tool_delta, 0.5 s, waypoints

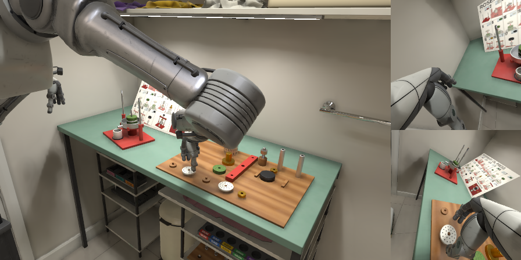R -6 464 811, -1 100 0, -32 -1 95, 60, tips 12 13 134, 25 89 136, 7 89 135, -11 43 71. L -569 338 1029, 0 100 0, 17 0 -99, 104, tips 9 10 133, 25 -112 135, 6 -113 135, -11 -113 131. Base. Camera 1370, 1 38 92, 100 -3 0

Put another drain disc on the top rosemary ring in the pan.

R502501525501501500499t500501500i500500500m500499500r500500500 L500500500500500500500 B500500500
